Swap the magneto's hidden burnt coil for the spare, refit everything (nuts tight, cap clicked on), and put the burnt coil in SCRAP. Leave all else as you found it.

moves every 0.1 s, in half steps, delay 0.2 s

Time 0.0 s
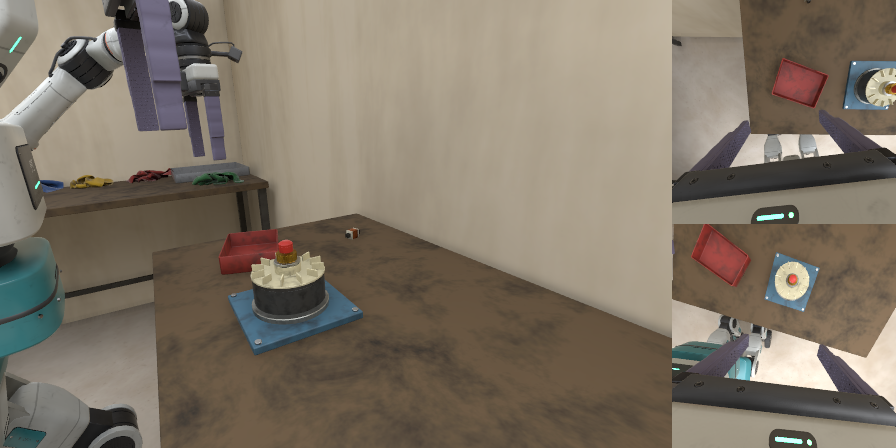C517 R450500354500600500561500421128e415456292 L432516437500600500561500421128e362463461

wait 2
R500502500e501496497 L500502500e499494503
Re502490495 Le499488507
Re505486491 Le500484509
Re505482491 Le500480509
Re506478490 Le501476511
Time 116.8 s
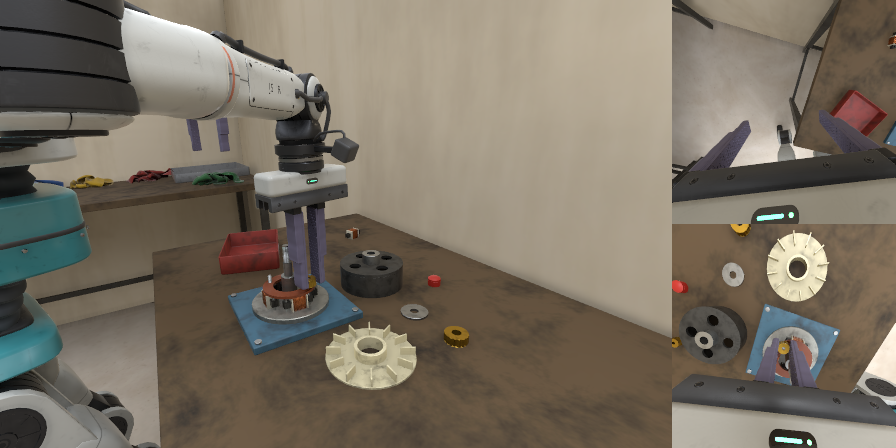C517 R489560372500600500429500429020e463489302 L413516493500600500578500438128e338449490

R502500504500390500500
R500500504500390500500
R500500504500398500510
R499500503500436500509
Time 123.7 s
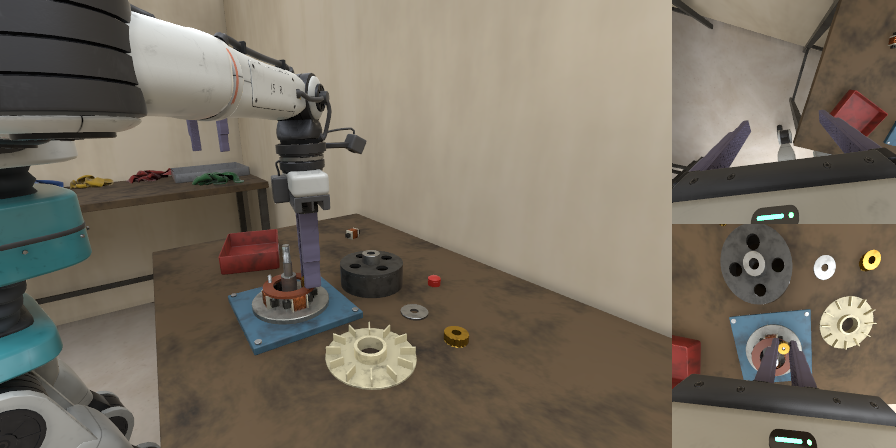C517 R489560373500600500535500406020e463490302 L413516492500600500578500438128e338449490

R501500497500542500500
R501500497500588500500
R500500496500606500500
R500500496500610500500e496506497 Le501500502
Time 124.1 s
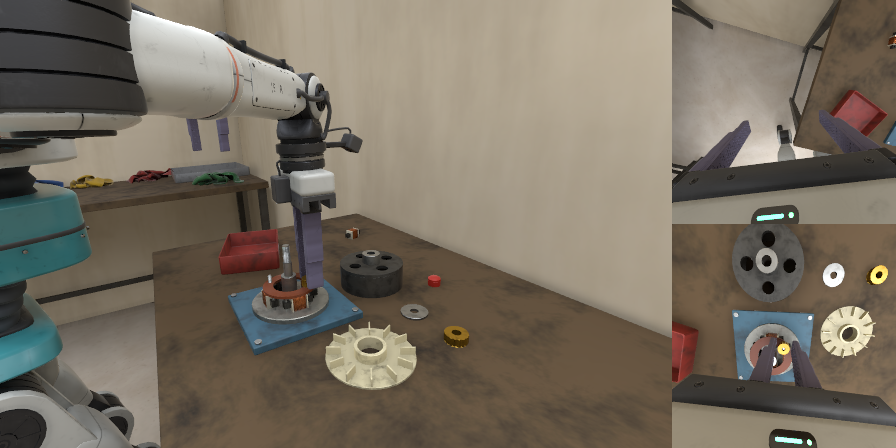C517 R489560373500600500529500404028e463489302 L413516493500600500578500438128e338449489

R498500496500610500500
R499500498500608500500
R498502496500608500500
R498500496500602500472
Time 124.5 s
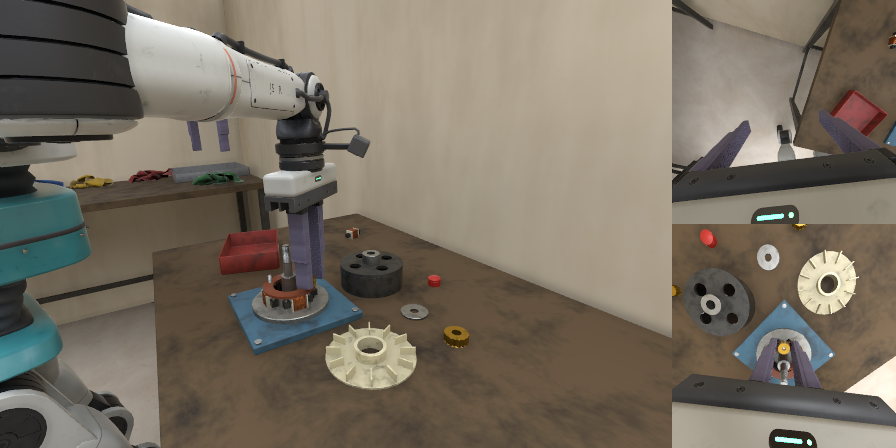C517 R489560372500600500450500414028e463490302 L413516492500600500578500438128e338449490

R497500499500564500500
R498500501500516500500
R501498502502458499500
R503498501500412500500
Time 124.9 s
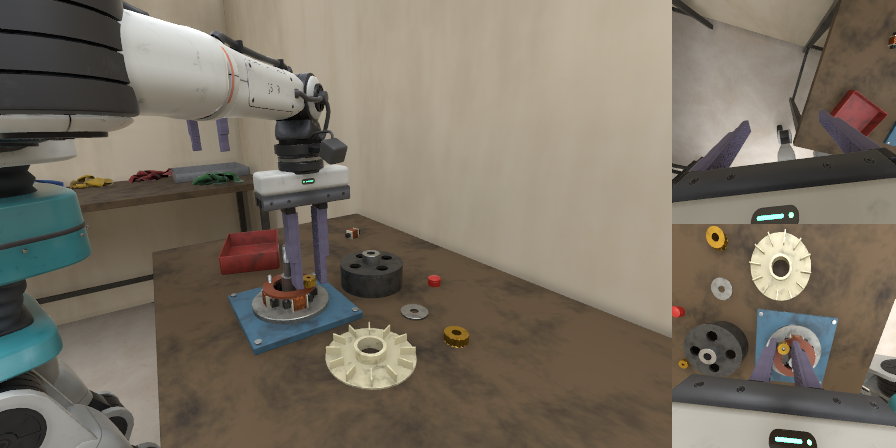C517 R488560372500600500410500456022e462489301 L413516492500600500578500438128e338449490

R504498503500394500500
R502500504500390500500
R502498504500390500500e504506503
R502498504500390500500 Le500492496
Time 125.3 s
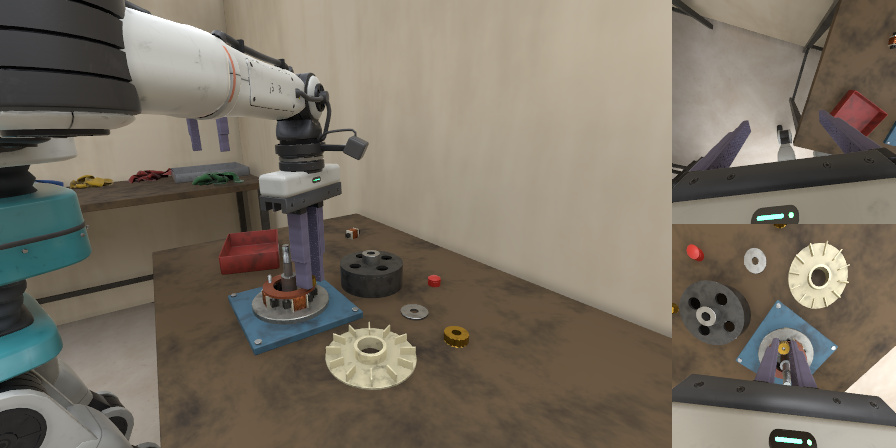C517 R489560372500600500454500411020e463489302 L413516493500600500578500438128e338449490

R500498504500390500500e504502503
R500498504500398500510
R499498503500438500509
R500500500500486500500
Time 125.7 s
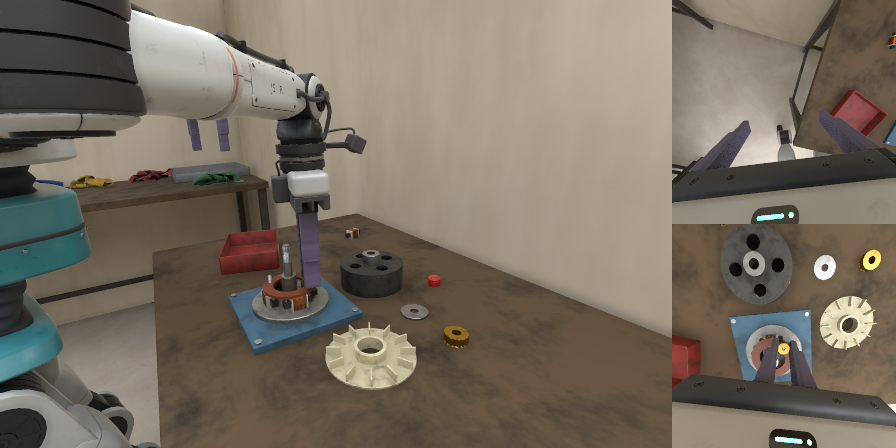C517 R489560373500600500535500406019e463489302 L413516492500600500578500438128e338448489

R502500499500542500500
R501500497500588500500
R500500496500606500500
R498500496500608500500
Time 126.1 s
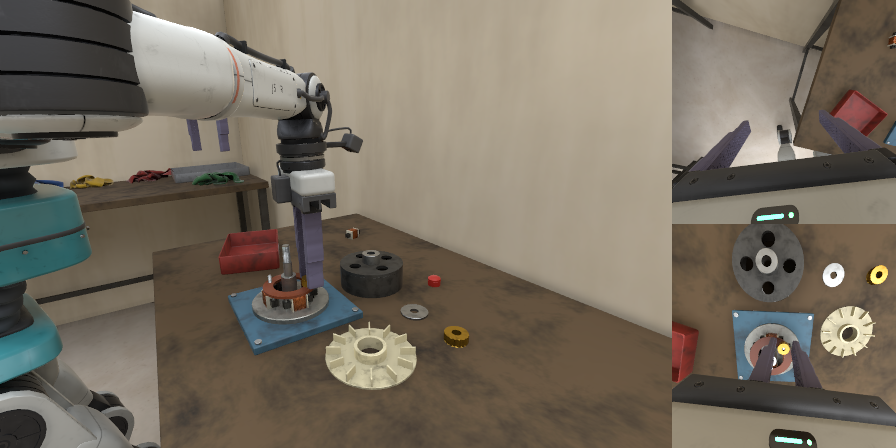C517 R489560373500600500529500404028e463489302 L413516492500600500578500438128e338448489

R498500496500610500500e496506497 Le501500502
R498500496500610500500
R499500498500610500500
R498500496500602500472
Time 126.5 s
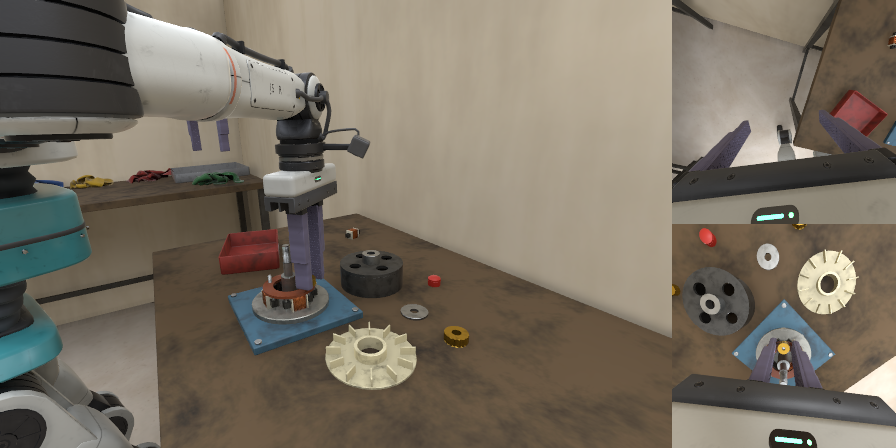C517 R489560372500600500449500414028e463490302 L413516492500600500578500438128e338448489

R499500498500564500500
R497500499500516500500
R501500502500458500500
R504500503500412500500
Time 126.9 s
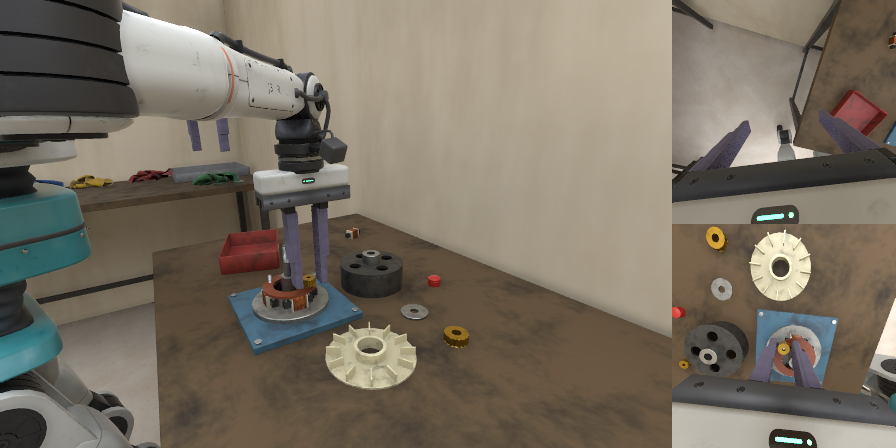C517 R488560371500600500410500456028e462490301 L413516492500600500578500438128e338448489

R502500504500392500500
R502500504500390500500
R502500504500390500500
R500500504500390500500
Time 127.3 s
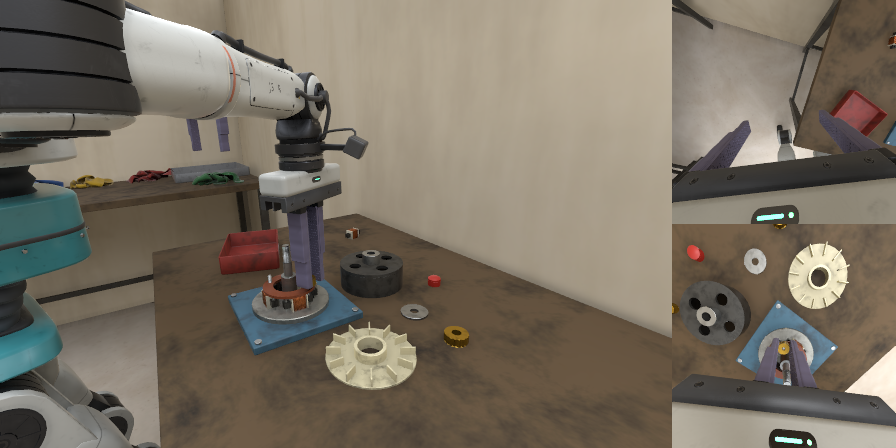C517 R489560372500600500445500416019e463489302 L413516492500600500578500438128e338448489

R500500504500390500500e504508503 Le501500502
R499500503501398502500
R499498503500436500500
R498496501
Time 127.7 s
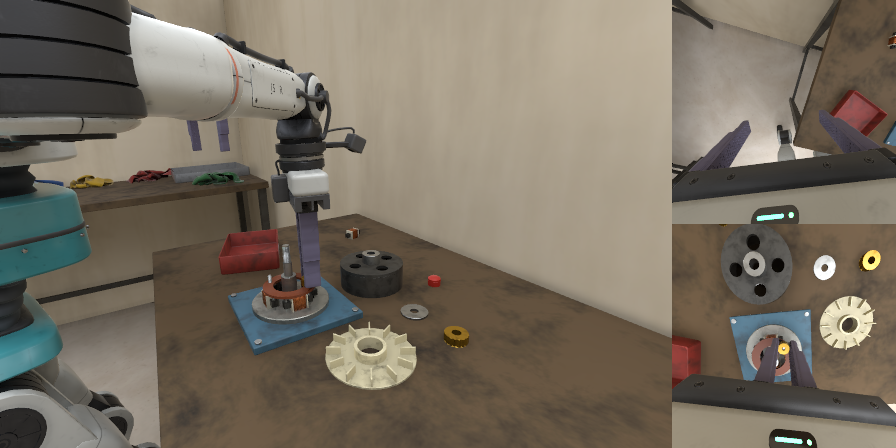C517 R489560373500600500535500406019e463490302 L413516493500600500578500438128e338448489

R500494500500496500500
hold
hold
hold
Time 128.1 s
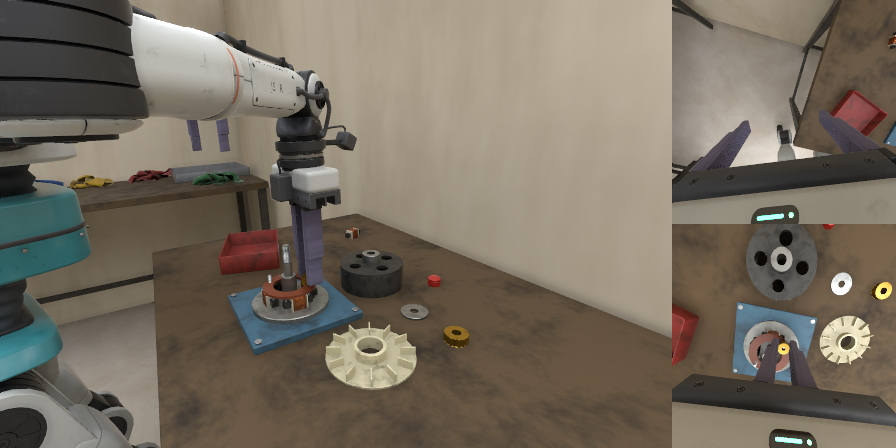C517 R489559373500600500552500415019e463490302 L413516493500600500578500438128e338448489

R500482500
R500462500
R500450500
R500446500
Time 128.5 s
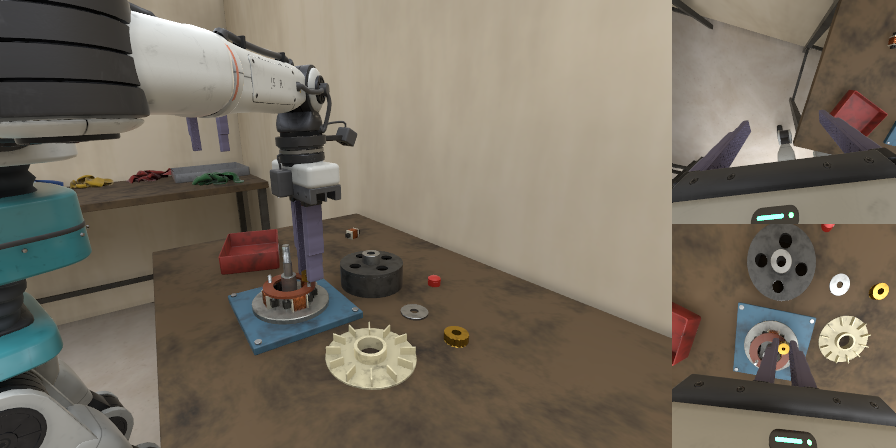C517 R489556373500600500552500414019e463490302 L413516493500600500578500438128e338448489

R500444500
R503446496
R516460483500492500500
R535480467500480500500
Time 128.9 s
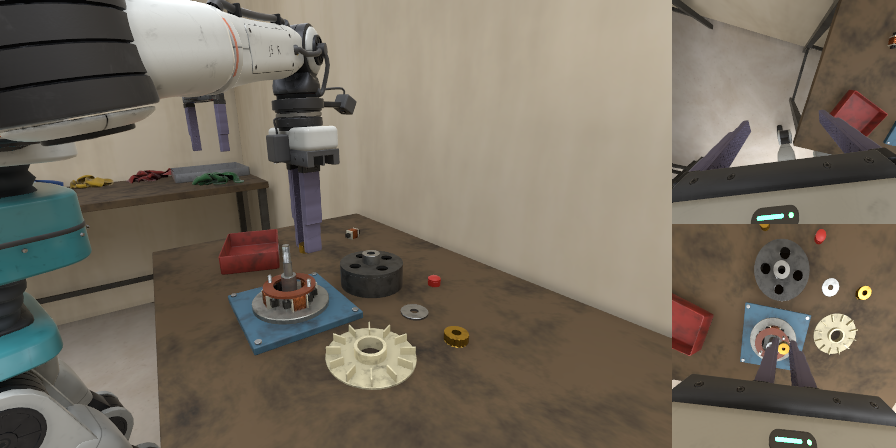C517 R489544373500600500552500414019e464490303 L413516493500600500578500438128e338448489

R555508448500464500500
R566530436499452498500
R571540431499442498500
R571542431499434498500e488506488 Le500500500
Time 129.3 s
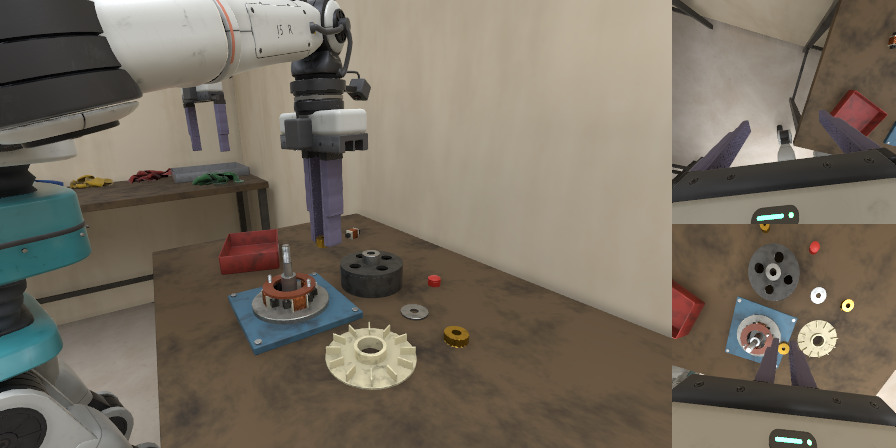C517 R498542364499600501568501426019e462489301 L413516493500600500578500438128e338448489

R572542433499430498500e495506494
R572542433499430498500e499502498
R573542431499434498500e504498504
R572542433498438496500e509498509
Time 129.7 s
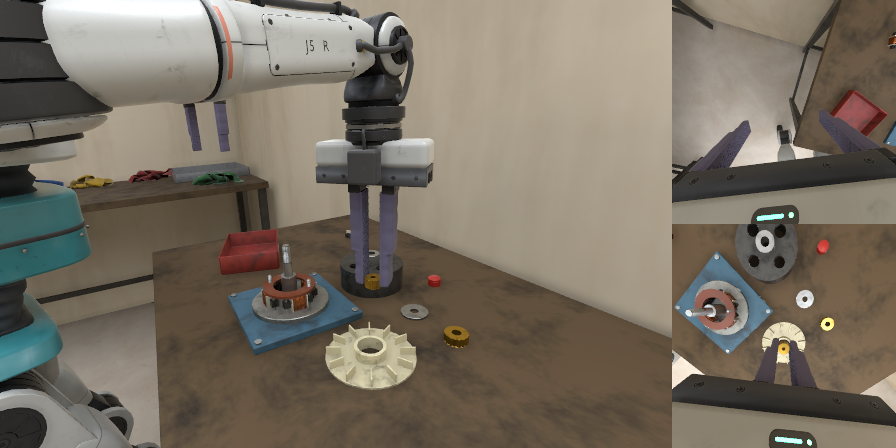C517 R513551349499600501595501468019e459490298 L413516492500600500578500438128e338448489

R567544438498448496500e513500513
R558548447499458498500e517500516
R540552463499476498500e513500513
R521554483e509502509
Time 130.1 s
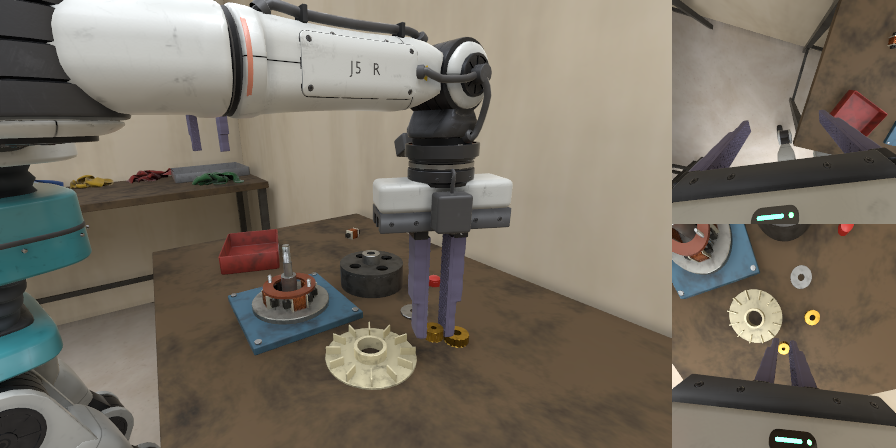C517 R528561335499600500600501510019e461490300 L413516492500600500578500438128e338448489

R509544496501498497500
R502530499502498499510
R500516500500500500509
hold
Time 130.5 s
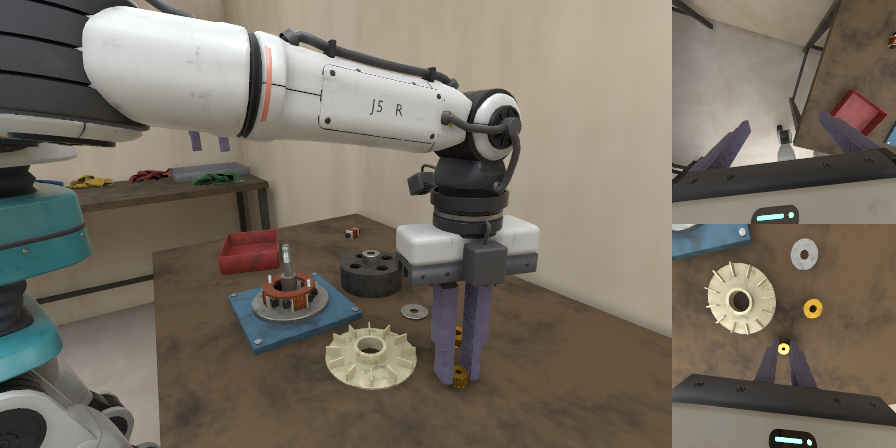C517 R532571331500600500599500517019e464490303 L413516493500600500578500438128e338448489

hold
hold
hold
hold
hold
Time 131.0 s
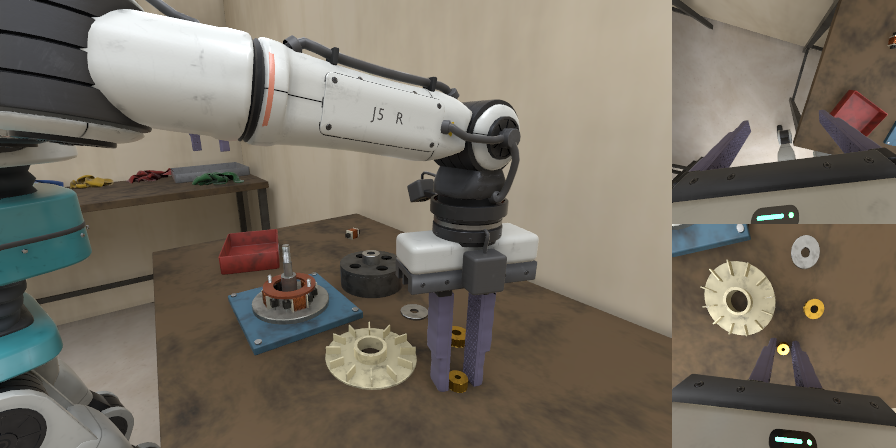C517 R532572331500600500599500517028e464490303 L413516492500600500578500438128e338448489

R500478500
R496456502
R487436511500506500500
R475424521500518500540
R454436538500540500540
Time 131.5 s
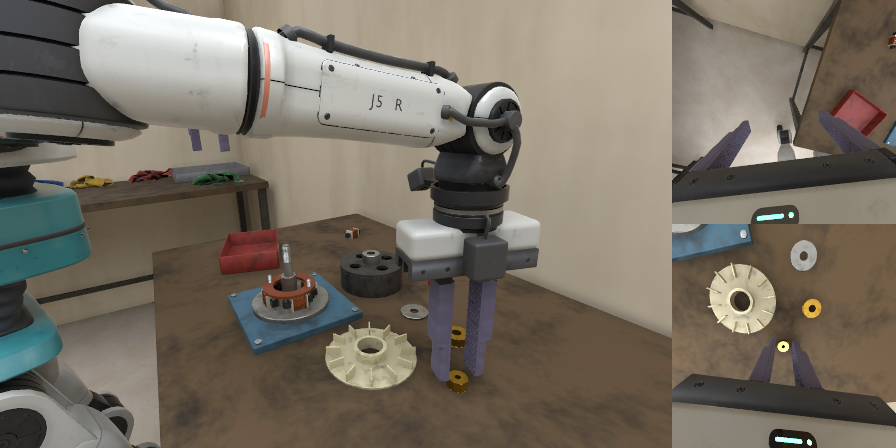C517 R532568331500600500599500517028e463490302 L413516492500600500578500438128e338448489

R435456554500562500540e481506480 Le501500502
R428466558499576503540
R430470557501582502540
R434472555501584502533
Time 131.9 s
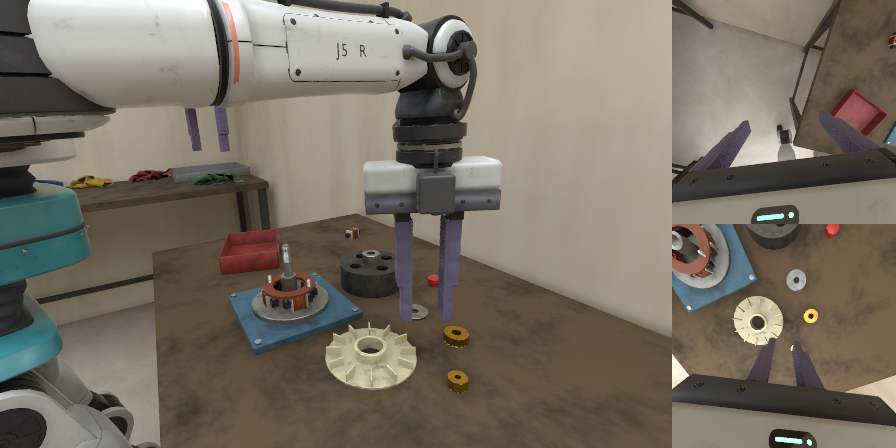C517 R523554339501600500599499488043e459490298 L413516492500600500578500438128e338448489

R437472553501584502500
R438474551502584504500
R438476551502582504500
R437474553501582502500
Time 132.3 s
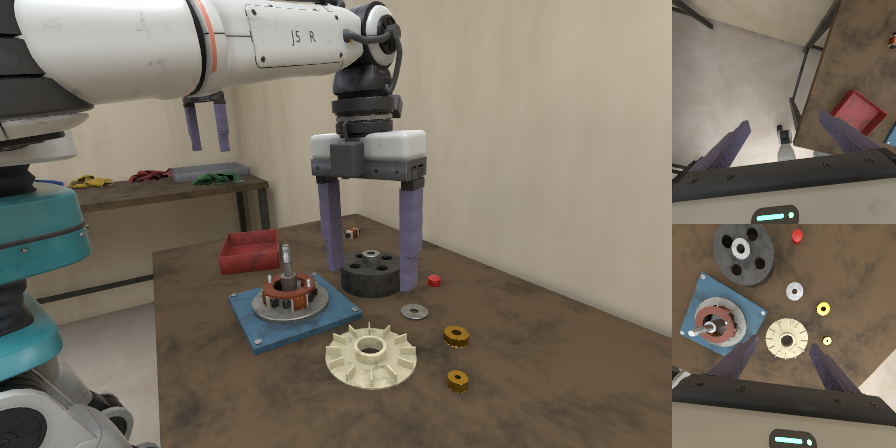C517 R508547351501600499573499432098e457490297 L413516492500600500578500438128e338448490

R434472555501584502500e518502513
R430470557501582502500e521502521
R431472559501576502500e523498524
R437504553501560502500e521496521
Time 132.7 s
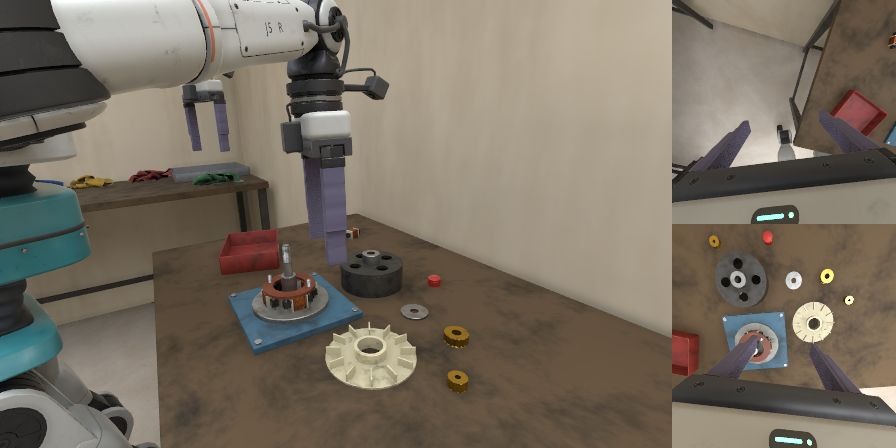C517 R494541363501600499519499402098e459490298 L413516493500600500578500438128e338449490

R450540543501542502500e511498513
R471568523501522502500e503500501
R490582507e496502493
R500576500e496502491
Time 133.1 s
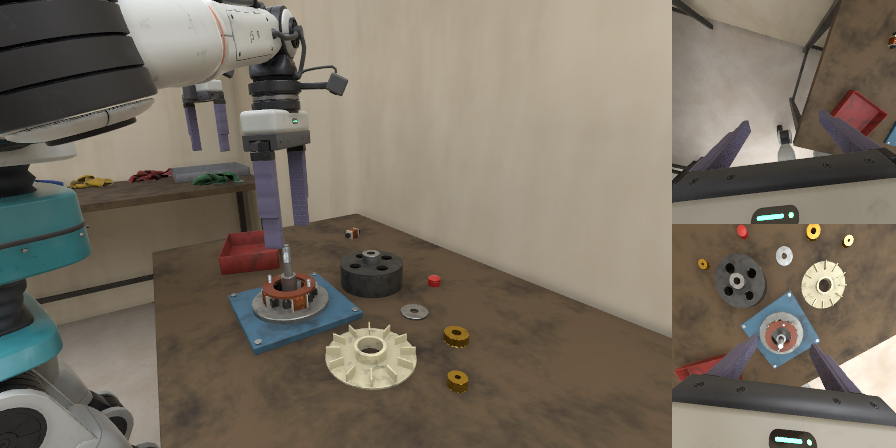C517 R481542374501600499474499404098e464489303 L413516493500600500578500438128e338448490

R502562499e497500495
R500544500e498500496
R500528500503500501460e498500496
R500514500502500499460e499500498
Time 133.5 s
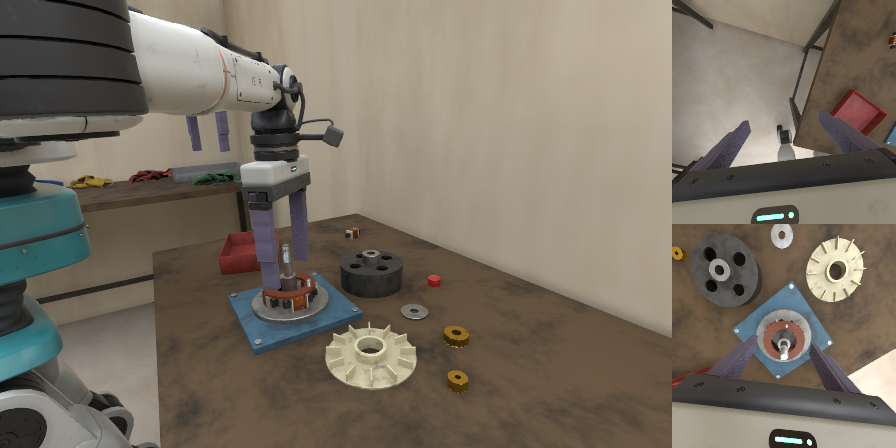C517 R480558375500600499471499404098e463490302 L413516492500600500578500438128e338448490

R500504500500500500460e500500500
Re500500500
hold
R500500500500500500490
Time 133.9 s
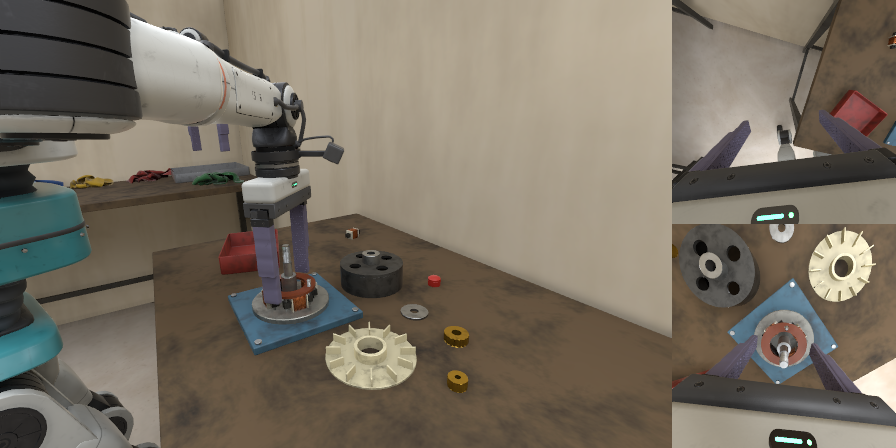C517 R480562375500600500471500404098e463490302 L413516492500600500578500438128e338448490

R500500500500500500490
R500500500500500500490
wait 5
R500480500
R500460500
R500450500
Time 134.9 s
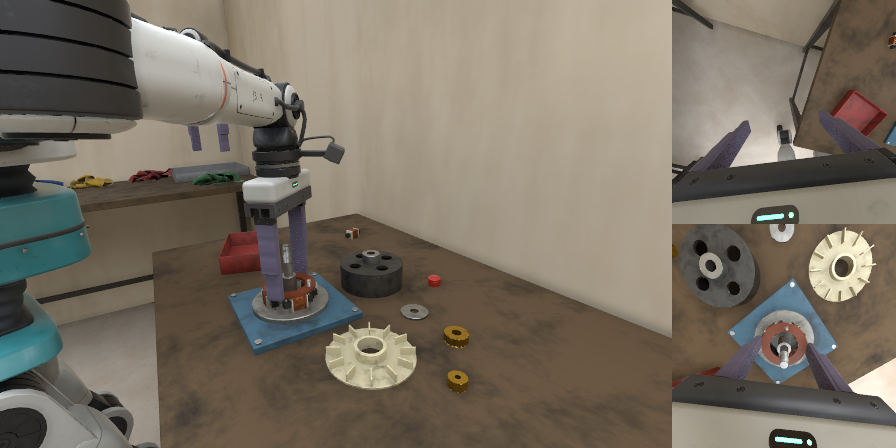C517 R480562375500600500471500404083e463490302 L413516492500600500578500438128e338448490

R500446500
R500444500
R500442500
R502440504
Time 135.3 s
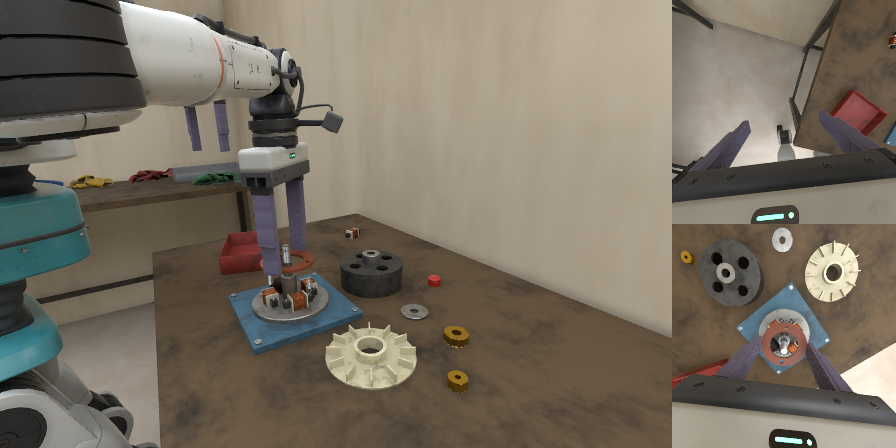C517 R480550375500600500471500404083e463489302 L413516492500600500578500438128e338448490

R504444513
R511472546
R521504579
R527526596
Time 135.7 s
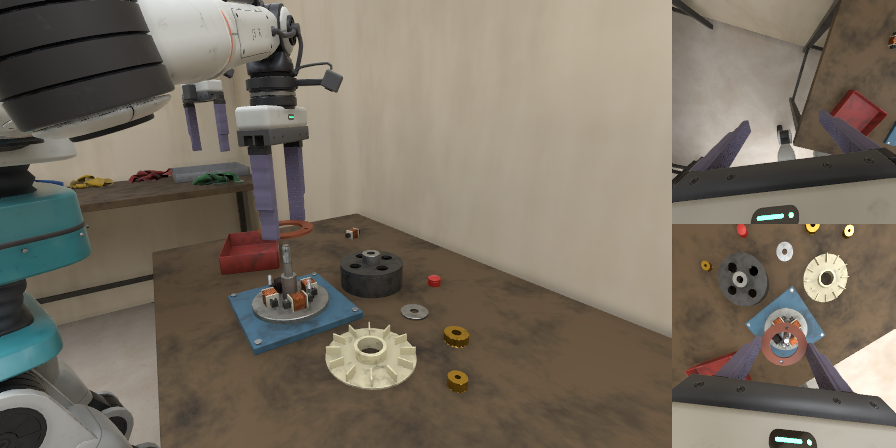C517 R480539376500600500471500404083e465489304 L413516492500600500578500438128e338448490

R526538597e545496582 Le500500500
R525540595
R527540596
R526548594
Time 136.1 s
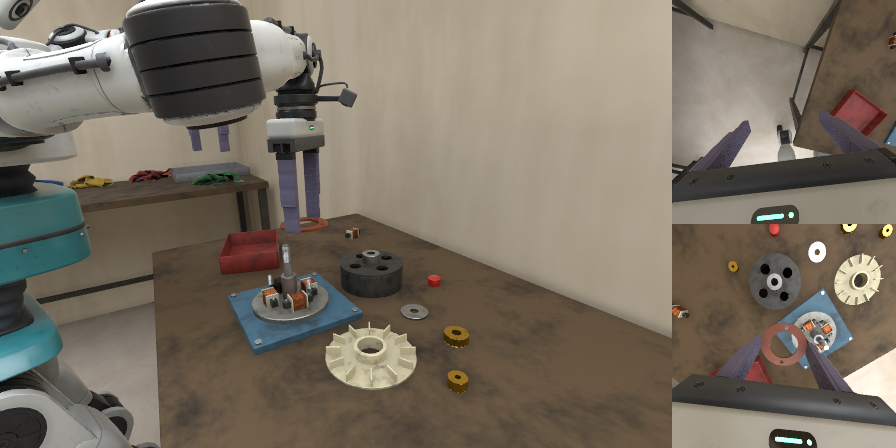C517 R486544398499600499471499404083e476488322 L413516493500600500578500438128e338448490

R524554589
R519566571
R516576550
R510576529
